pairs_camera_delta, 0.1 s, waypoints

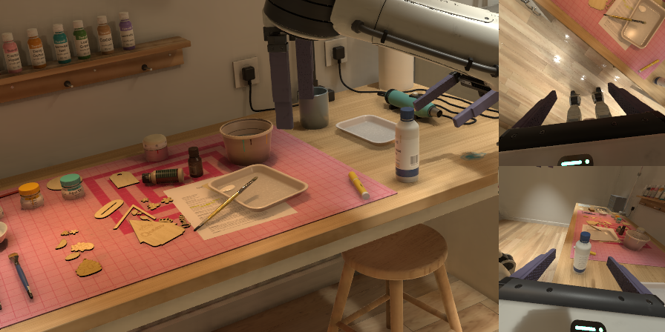R 426 -122 1523, -81 56 -17, -41 -33 85, 128. L 73 -95 1056, 9 91 40, 30 -41 86, 128. Camera 678, -9 -91 -40

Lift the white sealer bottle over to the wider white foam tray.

R: position x=-3 y=+19 z=+5 rotation rx=-2.1 ry=+0.2 rz=+6.7 | L: position x=+0 y=+0 z=+0 rotation rx=-0.1 ry=+0.0 rz=+0.0
